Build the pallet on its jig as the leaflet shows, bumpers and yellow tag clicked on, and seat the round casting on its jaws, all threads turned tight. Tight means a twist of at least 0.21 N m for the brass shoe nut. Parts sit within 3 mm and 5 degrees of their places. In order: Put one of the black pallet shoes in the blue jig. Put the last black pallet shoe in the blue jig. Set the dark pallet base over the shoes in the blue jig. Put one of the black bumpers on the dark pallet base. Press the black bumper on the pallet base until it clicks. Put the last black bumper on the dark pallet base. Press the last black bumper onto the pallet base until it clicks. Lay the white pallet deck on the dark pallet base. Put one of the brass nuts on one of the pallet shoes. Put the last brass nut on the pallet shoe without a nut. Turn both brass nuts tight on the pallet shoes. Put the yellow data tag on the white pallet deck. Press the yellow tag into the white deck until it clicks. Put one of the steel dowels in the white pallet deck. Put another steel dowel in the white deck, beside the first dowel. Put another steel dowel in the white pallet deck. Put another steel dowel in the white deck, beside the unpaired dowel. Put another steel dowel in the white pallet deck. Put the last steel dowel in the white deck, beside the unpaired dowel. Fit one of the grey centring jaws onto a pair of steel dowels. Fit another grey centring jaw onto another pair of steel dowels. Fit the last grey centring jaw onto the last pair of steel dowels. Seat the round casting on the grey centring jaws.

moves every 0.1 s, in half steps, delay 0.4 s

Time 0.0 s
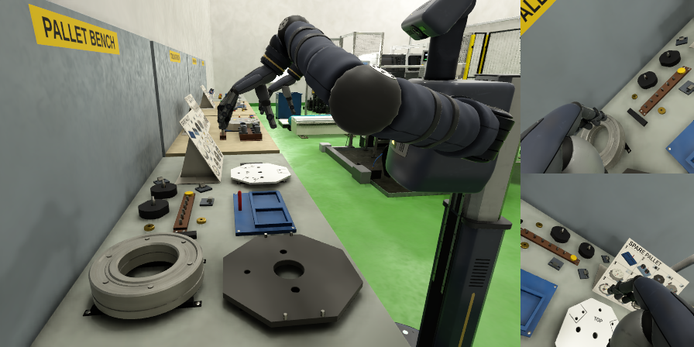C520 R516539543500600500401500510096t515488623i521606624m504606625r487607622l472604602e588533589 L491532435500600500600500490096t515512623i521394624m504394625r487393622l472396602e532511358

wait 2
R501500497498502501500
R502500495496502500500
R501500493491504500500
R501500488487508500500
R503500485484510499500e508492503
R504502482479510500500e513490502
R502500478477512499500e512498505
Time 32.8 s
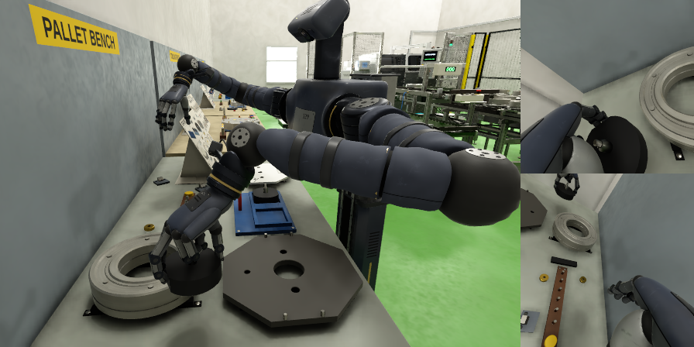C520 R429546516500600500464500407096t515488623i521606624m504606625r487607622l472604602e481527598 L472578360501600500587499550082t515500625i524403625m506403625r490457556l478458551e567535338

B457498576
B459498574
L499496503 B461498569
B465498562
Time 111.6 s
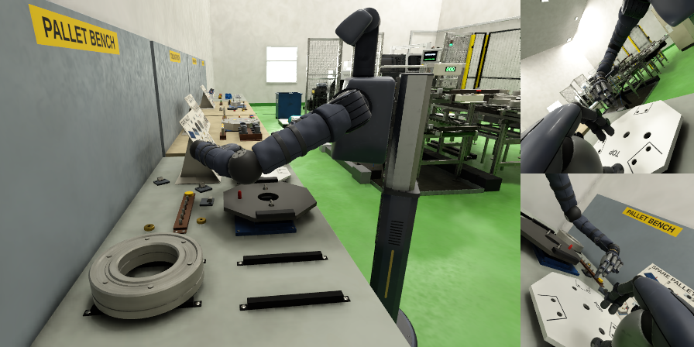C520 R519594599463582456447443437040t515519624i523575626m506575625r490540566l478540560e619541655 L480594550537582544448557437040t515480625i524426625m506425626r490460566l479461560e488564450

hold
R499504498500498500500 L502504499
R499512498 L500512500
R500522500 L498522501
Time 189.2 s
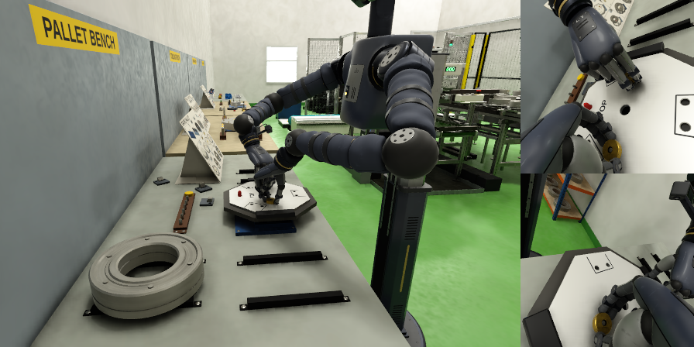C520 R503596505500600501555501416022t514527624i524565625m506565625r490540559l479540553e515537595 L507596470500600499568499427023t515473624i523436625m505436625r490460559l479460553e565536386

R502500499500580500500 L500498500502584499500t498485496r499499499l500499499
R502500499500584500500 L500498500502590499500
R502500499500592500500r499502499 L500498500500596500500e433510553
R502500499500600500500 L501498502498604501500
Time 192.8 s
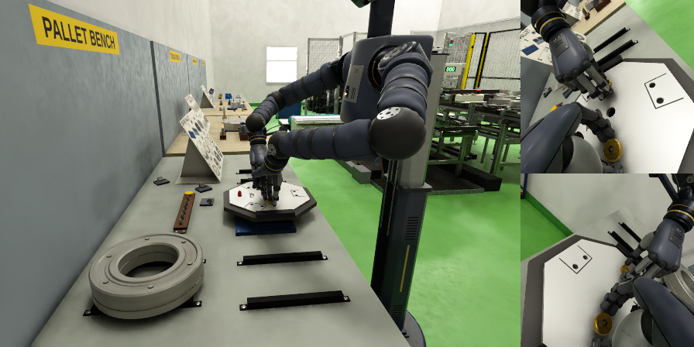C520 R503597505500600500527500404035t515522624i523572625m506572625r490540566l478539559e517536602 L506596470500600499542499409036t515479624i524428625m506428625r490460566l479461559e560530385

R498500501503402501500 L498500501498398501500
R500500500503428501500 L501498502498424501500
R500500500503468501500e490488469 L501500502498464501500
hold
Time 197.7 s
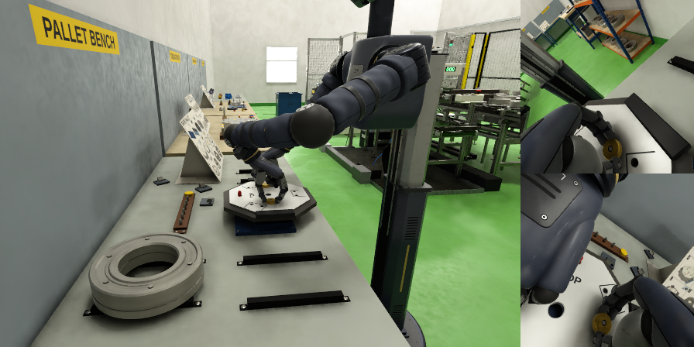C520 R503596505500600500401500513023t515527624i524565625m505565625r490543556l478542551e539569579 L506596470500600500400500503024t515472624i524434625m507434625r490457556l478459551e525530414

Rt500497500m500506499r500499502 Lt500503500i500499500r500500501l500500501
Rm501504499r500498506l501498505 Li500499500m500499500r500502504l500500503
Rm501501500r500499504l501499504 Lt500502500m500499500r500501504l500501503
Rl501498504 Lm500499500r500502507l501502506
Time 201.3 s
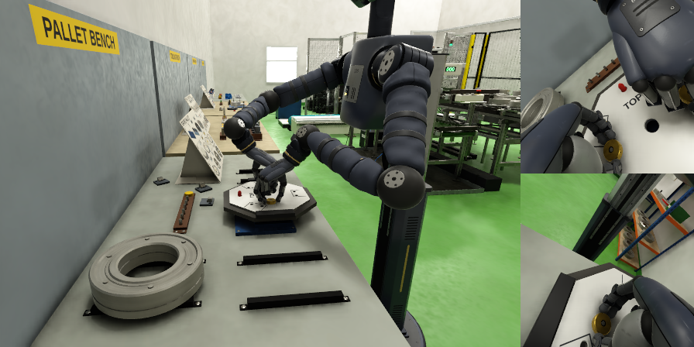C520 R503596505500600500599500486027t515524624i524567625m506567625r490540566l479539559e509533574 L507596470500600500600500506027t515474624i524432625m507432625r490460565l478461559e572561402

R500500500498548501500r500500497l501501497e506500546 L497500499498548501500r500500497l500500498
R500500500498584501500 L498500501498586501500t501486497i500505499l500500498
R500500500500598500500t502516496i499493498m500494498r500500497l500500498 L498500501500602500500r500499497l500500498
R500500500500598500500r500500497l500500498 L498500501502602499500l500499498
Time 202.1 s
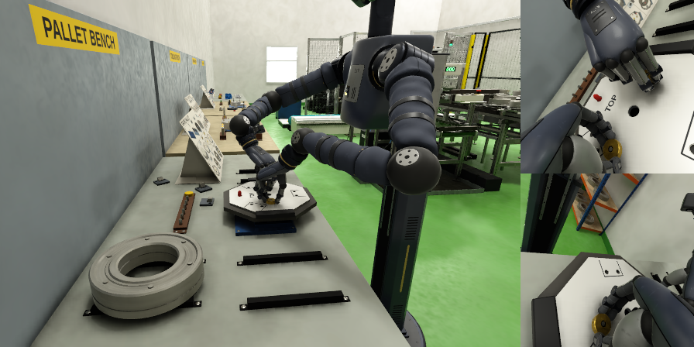C520 R503596505499600501572501430022t514526624i524564625m506564625r490540560l479540554e512535588 L507596470500600499584499445023t516472624i524434625m506434624r490459558l479460553e571548391

R503500501500584500500t504516496r499501499l500501499e546550528 L498500501502586499500
R503502501500586500500 L498500501502588499500
R502500499500588500500 L499500503502592499500e438508541
R502500499501594502500m500493497r500501499 L501500502502598499500
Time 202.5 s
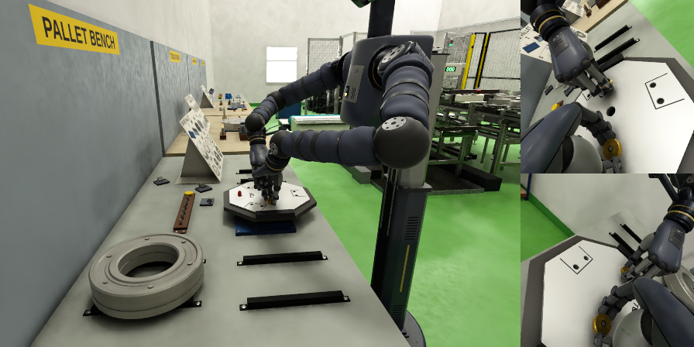C520 R503596505500600500514500401022t513526624i524564625m506564625r491541558l479541552e518536602 L506596470500600498530499405023t516471624i524433625m506434624r490459557l478459551e561533386

R502500499501600502500 L501500502500604500500t498487496m500505498r499499499
R502500499501604502500 L501500502500608500500
R502500499501604502500 L501500502499608498500e428496569
R502500499501604502500 L501498502499608498500
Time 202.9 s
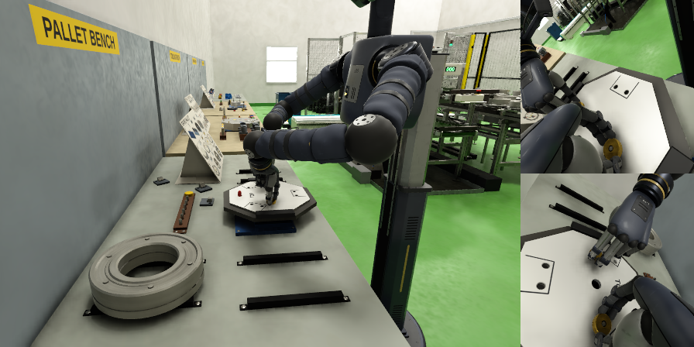C520 R503596505500600500450500413022t513527624i524564625m506565625r490542557l478542551e527547606 L506596470500600499463499407023t516471624i524433625m506434624r490458556l478458551e549533392

R502500499502602499500t504513497i499494498m500494498 L501498502499604498500t499489497i499505499
R504500498502570499500t502505499i499497499m500497499 L501500502499570498500t500496499i500502500m500502500
R504500498503528501500t500499500i500501500m500501500 L503500501499530498500t500501500i500499500m500499500
Rt500498500i500502500m500502500 Lt500502500i500498500m500498500
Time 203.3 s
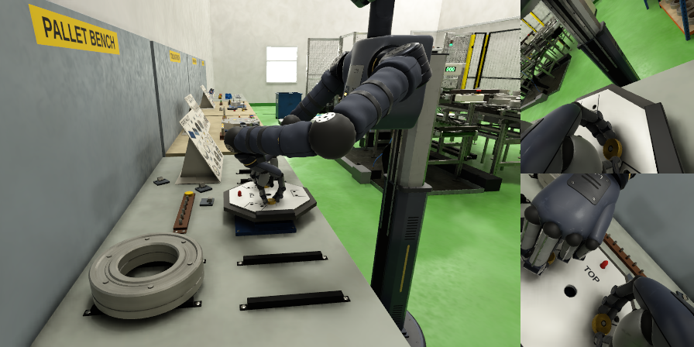C520 R503596505500600499404500473022t514527624i524564625m506564625r490542556l478542551e535562594 L506596470499600500408499462023t515471624i524433625m506434624r490457556l478458551e534534405

Rt500497500i500503500m500503500 Lt500503500i500497500m500497500
Rt500496500i500503500m500503500 Lt500503500i500496500m500496500
Ri500506500m500505500r500500503l500499503 Li500498500m500498500
Rt501497500i500504500r500499504 Lt500502500m500499500r500501501l500500501
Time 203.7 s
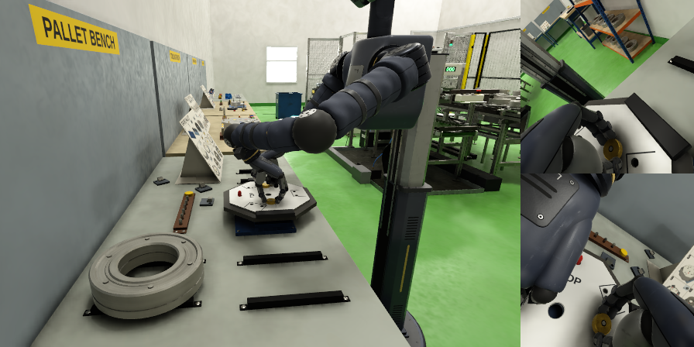C520 R503596505499600499401500514025t514526624i524566625m506566625r490542556l478542551e540570580 L506596470500600500400500503026t516473624i524433625m506433625r490457556l478458551e527533414

Rr500497504l501498506 Lt499502500m500499500r500502504l500502504
Rr500499505 Lt499502500i500499500r501503505l500501503
Rt501500500r500499505l500500503 L500498500500498500500r500501506l501502505
R500500500500486500500l500500502 L500500500501486502500l501500503
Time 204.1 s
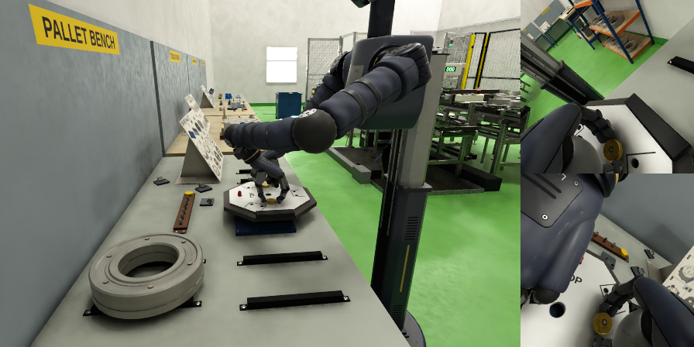C520 R503596505500600500401500513033t513522624i524571625m506571625r490542558l478541552e540570579 L507596470500600500400500503032t516476624i524429625m506430625r490457556l478458551e527533414

R500500500500470500500l500500502e487484532 L500500500501470502500t500501500m501499500r500501503l500500503
R500500500502444499500r500500502 L500500500500444500500r500500502l500500502
R500500500500418500500 L500502500500416500500r500500502e539502450
R501500502500404500500 L500500500500402500500r500500502l501500501
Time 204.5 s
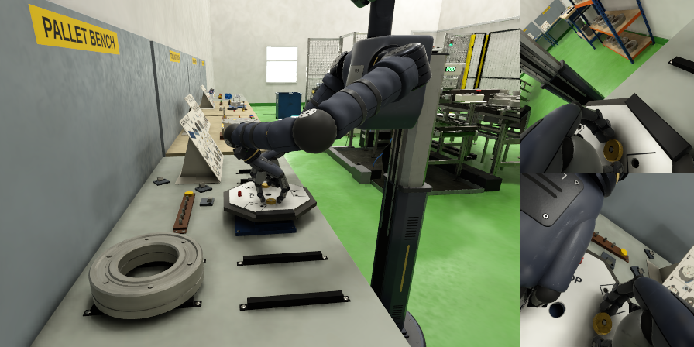C520 R503596505500600500401500512036t515521624i524572625m506572625r490540564l478540557e540570579 L506596470500600500400500501035t515478624i524428625m506429625r490460561l478460555e527533414

R503500501500402500500e471436583 L502498499502398499500r500500502l501500501
R503500501499402498500 L502500499503398501500
R501500502499402498500 L501500497501400502500
R500500500499406498500 L500500500500404500500l500501501
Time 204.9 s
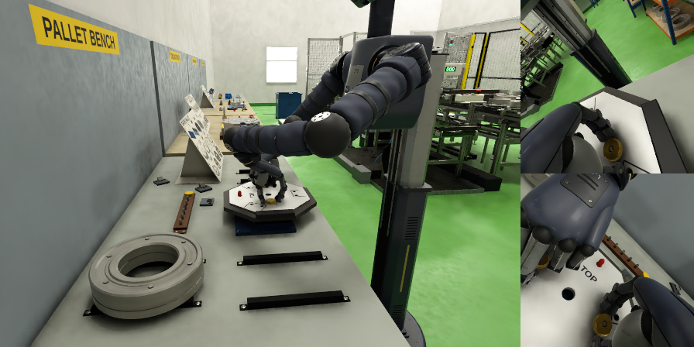C520 R503597505499600501407500464036t515521624i524572625m506572625r490540566l479540559e536564591 L506597470499600499412499453036t515479624i524428625m507428625r490460564l478460558e532534407

R498500501499412498500 L500500500503408501500e557480454
R498500501498414496500i499501500 L500500500501412502500
R498500501499416498500e460452480 L502498499501414502500e551498473
R500500500499418498500 L504500503503416501500e560528485
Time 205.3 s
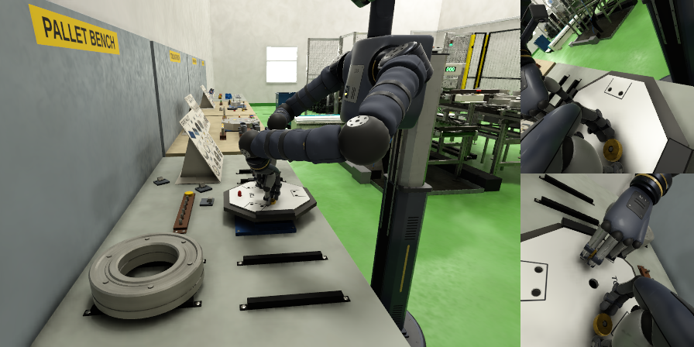C520 R504596505499600501456501410036t515521624i524572625m506572625r490540566l479540559e529550605 L506596470500600499469499405036t515479624i524428625m507428625r490460566l479460559e547533394

R500500500499416498500 L504500503501416502500e564558501
R502500499499414498500i501499500 L501500502501412502500e563576517
R500500500500410500500 L497500499501406502500
R500500500500406500500 L499500498498402501500
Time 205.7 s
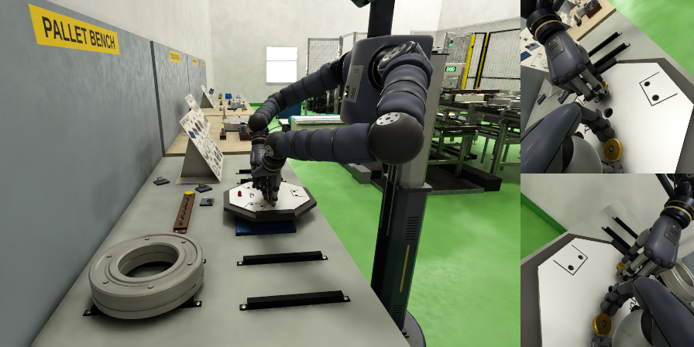C520 R503596505499600501519501402036t515521624i523573625m506572625r490540566l479540559e519537604 L506596470500600499535499406036t515479624i524428625m507428625r490460566l479461559e558531386

R500500500500402500500 L500500500498398501500
R500500500502404499500 L498500501498400501500
R500500500502436499500e484484436 L500498500498432501500
R498500501503474501500 L501498502498472501500
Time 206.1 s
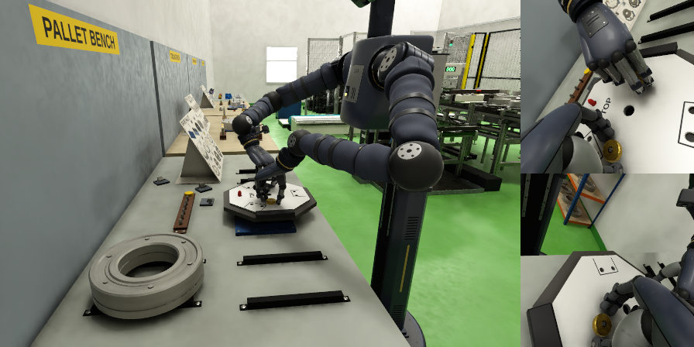C520 R503596505499600500576500435036t515521624i524572625m506572625r490540566l479540559e513535592 L506597470500600500586500449036t515479624i524428625m507428625r490460566l479461559e570545389

hold
hold
L500500500
hold
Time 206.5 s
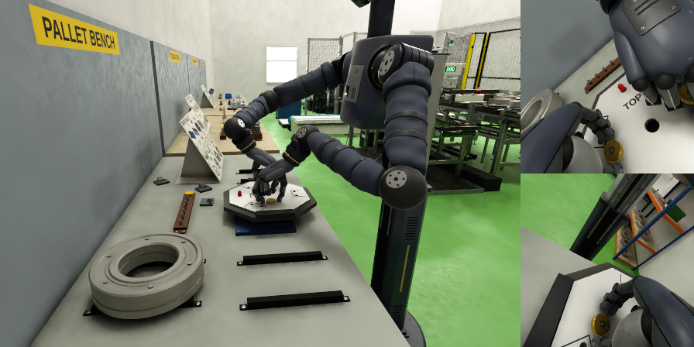C520 R503596505500600500599500485036t515521624i524572625m506572625r490540566l479540559e509533575 L506596470499600501600500506036t515479624i524428625m507428625r490460566l479461559e573561402

hold
R500502500 L500502500
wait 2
Rt500502500i500498500m500498500 Lt500498500i500502500m500501500
Rt500510500i500489500m500489500 Lt500490500i500510500m500510500
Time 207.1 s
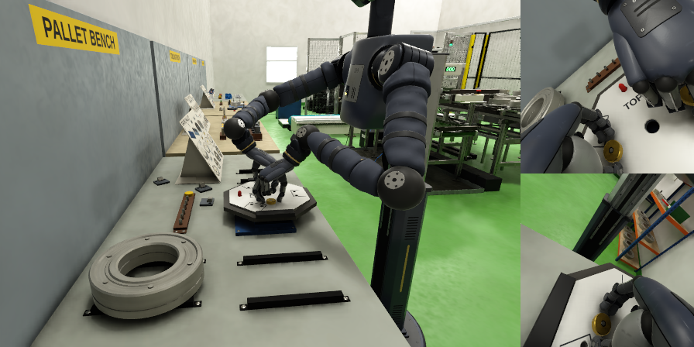C520 R503596505500600500599500486036t515521624i524572625m506572625r490540566l479540559e508533574 L506596470500600500600500507036t515479624i524428625m507428625r490460566l479461559e573562403

Rt500504500i499498500m500498500r500500499 Lt500498500i500501500m500501500
Rt501510498i499495499m500495499r500500497l500500498 Li500501500m500500501
Rt501515496i499496498m500496497 Li500505500m500504500
Rr500500497l501500497 Lt500501500i500504500m500504500
Rt501514496i499493498m500494498r500500497 Li500505500m500505500
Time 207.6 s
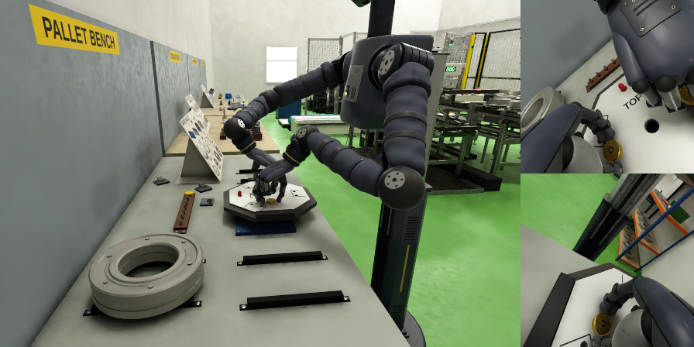C520 R503597505500600500599500486030t515524624i524569626m506570625r490540566l479540559e509533574 L506597470500600500600500506031t515476624i524431625m507430625r490460566l479461559e573562403

Rr500500497l501501498 Lt500498500i499501500m500501500
Rr500500497l500500498 Lt501492499i499504499m499503499r500500498l500500499
Rr500500497l500500498 Lt501486497i499507498m499506497r500500497l501500497
R502500499500504500500 L502500499500504500500t501484496i499508497m499507497
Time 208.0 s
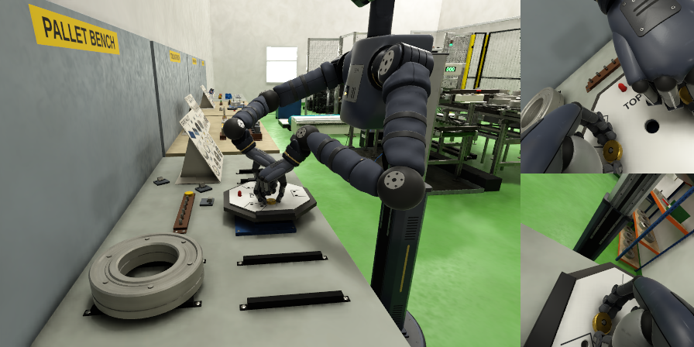C520 R503597505500600501599500486023t515527624i524566625m506566624r490540563l479540557e509533574 L506597470500600500600500506027t515477624i524436626m507435625r490460566l479461559e573562403

R502500499498536501500r500501497l500501498 L500500500500536500500t501484496i499509497m500508497r500500497l501499497
R500500500498576501500 L500500500499578498500r500500497l501499497
R500500500500596500500e523514587 L500500500500600500500m500507498
R500500500499598498500t502514497i499494499r499501499l500501498 L502500499500604500500r500500497l500500498
R500500500498594501500 L502500499500598500500
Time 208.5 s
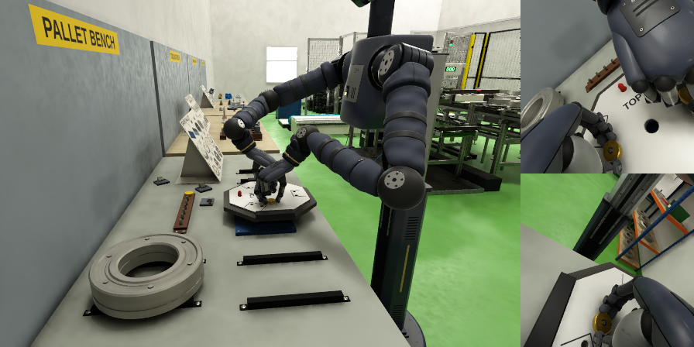C520 R503597505500600501599500485023t515527624i523566625m506566624r490540559l479540554e509533574 L506597470500600500600500505023t515474624i524436625m506436625r490460564l479461557e573561402

R500500500498590501500e528500571 L502500499502592499500t500485496r500499497l500500498e455430474
R502502499498586501500t503514496r500502499 L501500497502590499500e440426484
R502502499498584501500e539528545 L498500496502588499500e439446500
R500502500500586500500e549554533 L498500496502588499500t500485496r500499499l500499499
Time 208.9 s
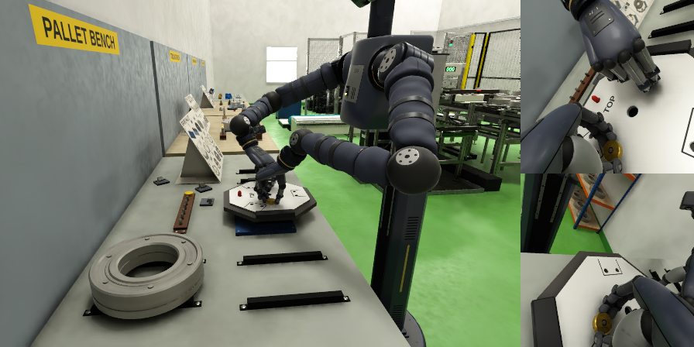C520 R503597505500600501570501428023t514527624i523565625m506566624r490541557l478541552e513536591 L506597470500600499581499442023t516474624i524437625m506436625r490460560l479460554e570546389

R502502499500588500500 L499500498502590499500
R501502497500590500500 L499500498500592500500
R499502498500594500500 L499500498500598500500t499486496r499499499l500499499
R500502500500600500500 L499500498499604498500e427504559
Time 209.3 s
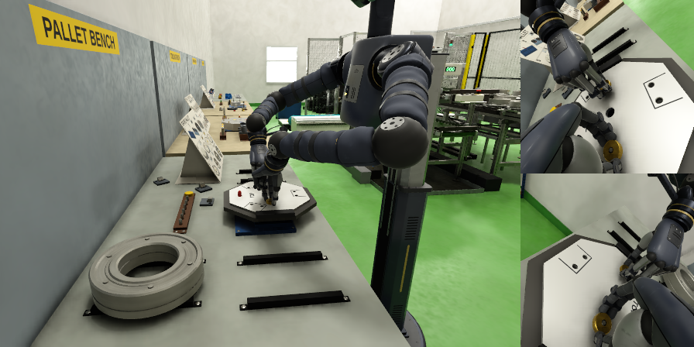C520 R503597505499600500511500401023t514527624i524565625m506566625r490543556l478542551e520538604 L506597470500600499526499404023t516474624i524437625m506436625r490459558l479460552e559532386

R499502498501604502500 L497500499499606498500
R499502498503604501500 L497500499500606500500t498486496r500499499
R499502498503604501500t508514497 L497500499498608501500
R497502499503604501500 L497500499497608499500e440488567
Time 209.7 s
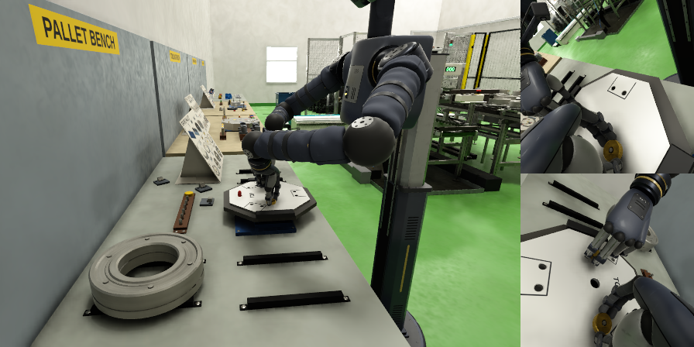C520 R503597505500600500446500416023t514528624i523565625m506566625r490543556l478542551e529550605 L507597470499600500458500409023t516474624i524436625m506436625r490459557l478459552e547534394

R499500498502578499500t511514497 L497500499497580499500
R503500496502536499500 L498500496497536499500t495486496i498511497m501504498
hold
R500502496t512514496i498492497m500497499 L498500496500502500500
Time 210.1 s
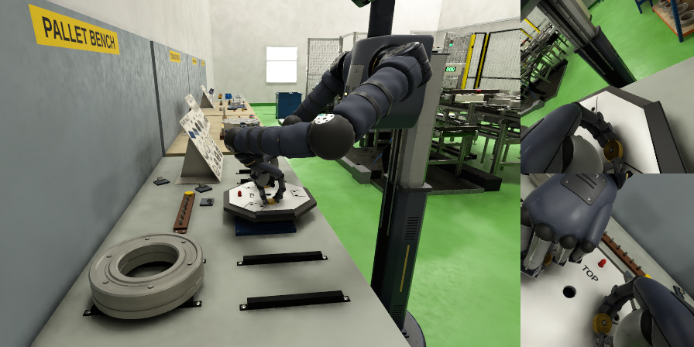C520 R503597505500600499402500478022t510528623i524565625m506565624r490543556l478542551e537565590 L507597470499600501406500467022t518473624i524436625m505437625r490458556l478458551e532534408

hold
Rt510513497i499492498 Lt498488497m500506498
Rt505506499i500496500m500499500 Lt499494499i499505499m500503499
Rt499500500i500500501m500501500 Lt500501500i500499500m500499500
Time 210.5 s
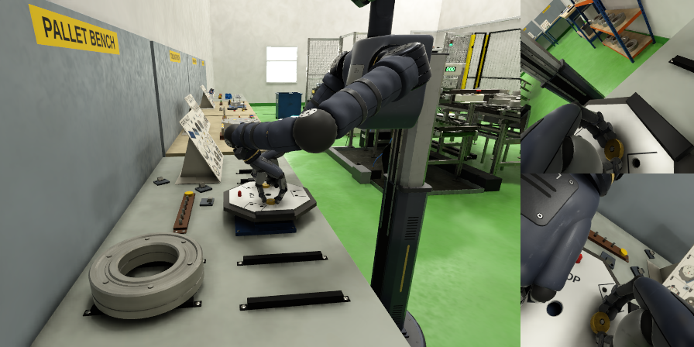C520 R503597506500600499401500513021t512529624i524566625m506564624r490543556l478542551e540570580 L506597470500600500400500502022t515473624i524435626m506437625r490457556l478458551e527533414

Rt500498500i500502500m500502500 Lt500502500i500498500m500498500
Rt500497500i500503500m500503500 Lt500503500i500497500m500497500
Rt501497500i500504500m500504500 Lt500504500i500497500m500497500
Rt502495500i500505500m500505500r500498502l500499502 Lt500504500i500493500m500493500r500501502l500501502
Rt503495501i500506500m500505501r500499504l500499503 Lm500492499r500501504l500501503
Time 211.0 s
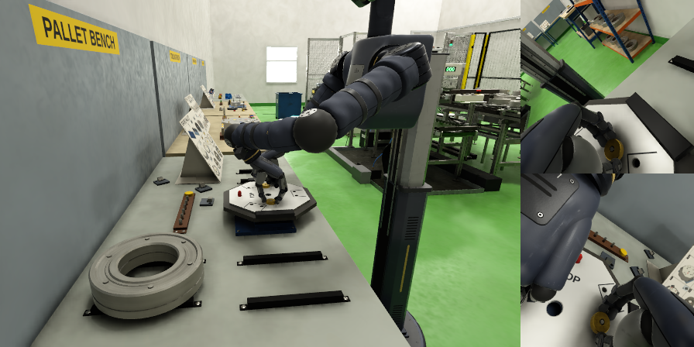C520 R503596506499600499401499513023t511527624i524567626m506565624r490543556l478542551e540570580 L506596470500600500400500502025t515474624i524434626m506436625r490457556l478458551e527533414

Rt503497501i500506500r500497505l501497504 Li499494500m500495500r500503505l501503504
Rm500502501r500499506l501499505 Li499497499r500501506l501501505
Rt502499500i500501500r500500504 Li499500499m500501500
R502502499500490500500t503499500i500498500m500501500r500500504l500500503 L500500500500490500500i500502500r500499503l500500503
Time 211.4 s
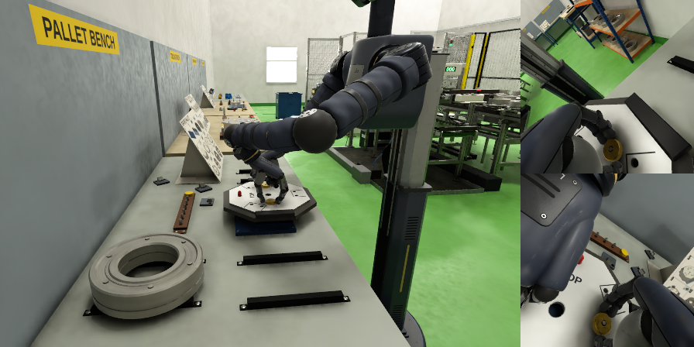C520 R503597505500600500401500513032t512523624i524571625m506570624r490542557l478541552e540570579 L506597470500600500400500502034t515478624i524429626m506430625r490458557l478459552e527533414

R500502500500476500500 L500500500500474500500r500500502
R500502500501448502500i500498500r500500502l500500502e481476555 L500502500500452500500r500500502l500500502
R500502500500416500500t501499500i500498500 L502502499500430500500
R501502502502398499500i500499500r500500501 L500500500500416500500r500500501
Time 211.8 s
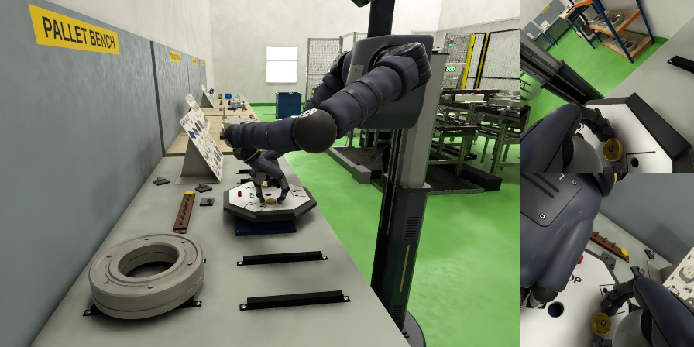C520 R503597505500600500401500512037t514521624i524575625m506572625r490541563l479540557e540570579 L506597470500600500400500502038t515479624i523425625m506427625r490460563l479460557e527533414

R500502504500392500500t498498500e468432589 L500500500501412502500e552500444
R501502502497420499500t498499500 L500500500501412502500
R501502502497466499500 L500502500503412501500
R502502499500492500500 L502500499503436501500
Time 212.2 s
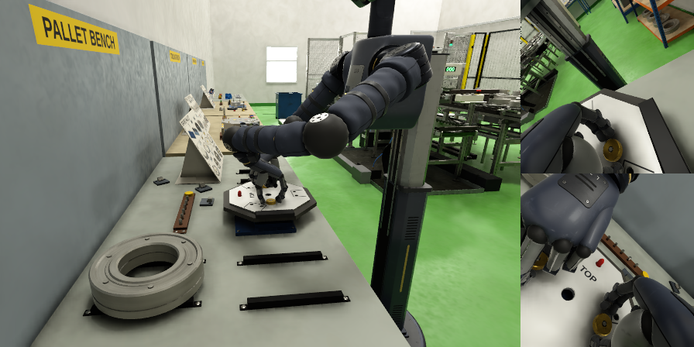C520 R503597505500600500407500465036t517521624i524573625m506573625r490541566l478539559e537565590 L506597470500600499408500460037t515479624i524427625m506427625r490459565l478461559e531534409

Rt498500500 L501500497501472502500
L498502501500494500500
R497502504i500499500 Lt500501501i500501500
Rt500509500i500491500m500491500 Lt500492500i500509500m500509500
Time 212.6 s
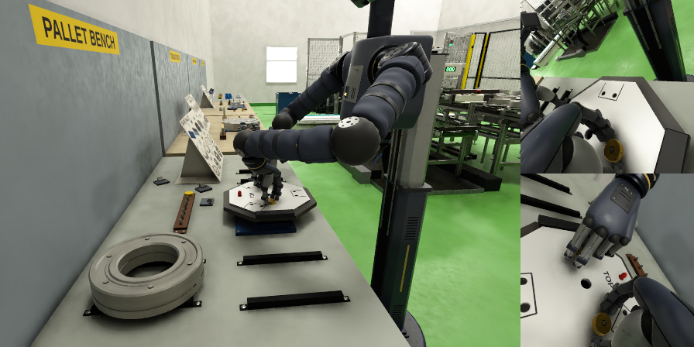C520 R503597505499600500432500427037t516520624i524573625m506573625r490540566l478539559e532555603 L506597470500600500451500413037t515479624i524428625m506427625r490460566l478460559e543534397

Rt500512500i500488500m500488500 Lt500489500i500512500m500511500
Ri500494500 Lt500494500i500506500m500505500
Rt500501500i500500499m500501500 Lt502483495i499507497m500505497r500500499l501500499
Rt502518495i498490497m500492496r500500499l501500499 Lt504467487i498514494m500511494r500500497l501500497
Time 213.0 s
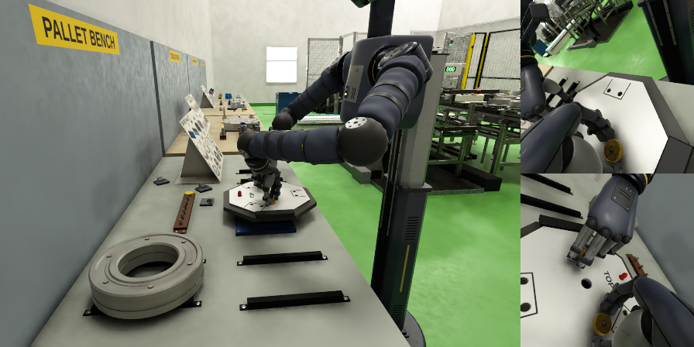C520 R503597505499600500432500427036t515521624i524572625m506573625r490540566l478539559e532555603 L506597470500600500457500410037t515479624i524428625m506427625r490460566l478460559e546534395

Rt504533486i497482493m499484492r500500497l501500497 Lt506458479i497520491m499517491
Rt506543478i497476491m499478489 Lt505460480i497520492r500500497
Rr500500497 Lt505459479i496523491m500519491r500500497l500500498
R500502500500512500500t505542479i496477491m499479490r500500497l500500498 L502500504500520500500l500500498
